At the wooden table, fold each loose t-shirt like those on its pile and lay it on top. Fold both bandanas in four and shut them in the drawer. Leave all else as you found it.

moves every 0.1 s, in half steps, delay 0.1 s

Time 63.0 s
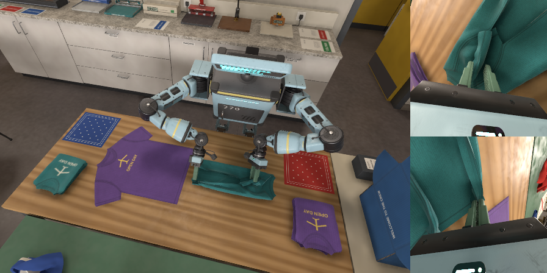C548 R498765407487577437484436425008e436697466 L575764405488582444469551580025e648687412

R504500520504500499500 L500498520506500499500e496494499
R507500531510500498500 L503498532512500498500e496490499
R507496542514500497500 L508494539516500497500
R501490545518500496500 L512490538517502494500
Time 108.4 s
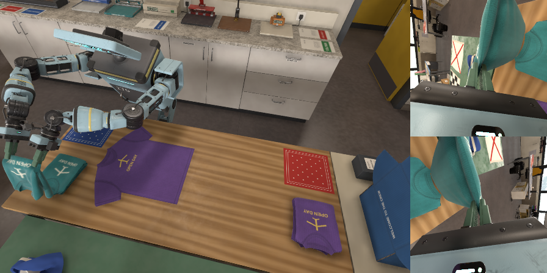C548 R299708390492561421483421441007e280670506 L331708381465561429517579559006e422688442

hold
hold
hold
hold
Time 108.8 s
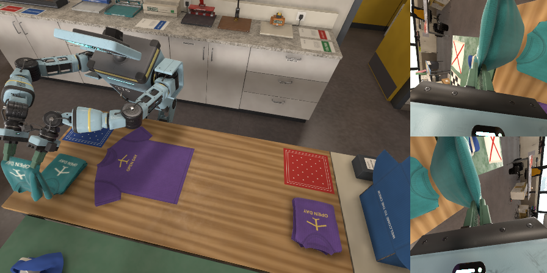C548 R299708390492561421483421441007e280671506 L331708381465561429517579559006e423688442

hold
hold
hold
hold
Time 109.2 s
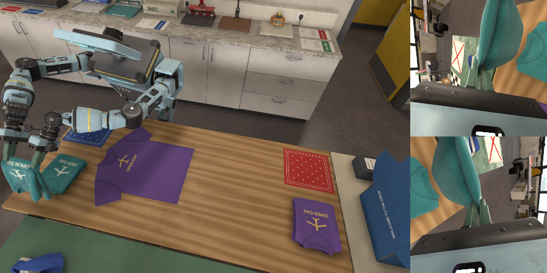C548 R299708390492561421483421441007e280671506 L331708381465561429517579559006e423688442

hold
hold
hold
hold
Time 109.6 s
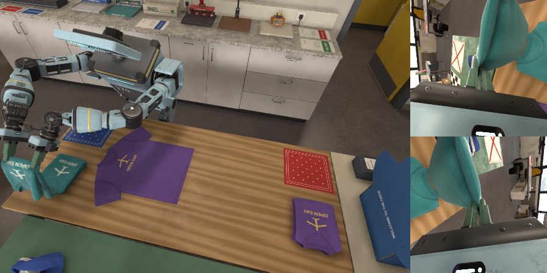C548 R299708390492561421483421441007e280671506 L331708381465561429517579559006e423688442

hold
hold
hold
hold
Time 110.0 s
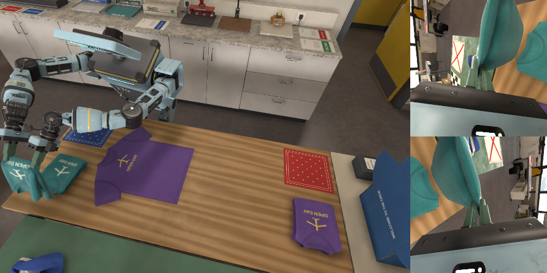C548 R299708390492561421483421441007e280671506 L331708381465561429517579559006e423688442

hold
hold
hold
hold
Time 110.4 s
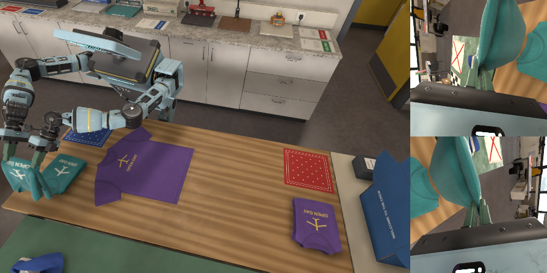C548 R299708390492561421483421441007e280671506 L331708381465561429517579559006e423688442

hold
hold
hold
hold
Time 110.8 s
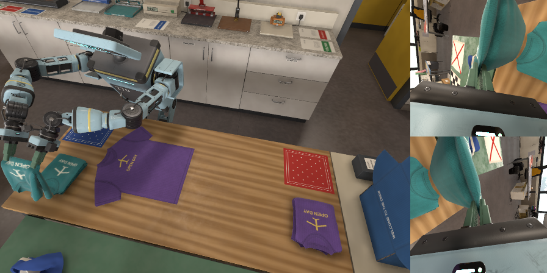C548 R299708390492561421483421441007e280671506 L331708381465561429517579559006e423688442

L500500500
R502508506 L501508504
R502516512 L502514512
R504518516 L504518516
